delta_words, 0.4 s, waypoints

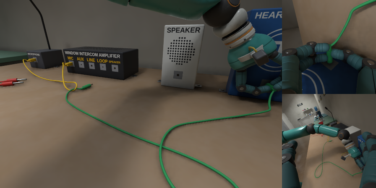R 345 -174 174, -83 7 56, 55 29 78, 126, tips 0 -75 146, 12 74 147, -12 74 147. L 325 127 313, 64 75 -19, -68 66 33, 2, tips 0 12 129, 12 -7 130, -12 -8 131. Base. Head 23 24. Camera 170, 0 41 91, 100 0 0

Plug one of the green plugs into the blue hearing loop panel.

R down 1 away 1 tipaway 0 L right 2 up 3 away 10 tipaway 0 close 2t500477481i500517488m500520486 B500500500
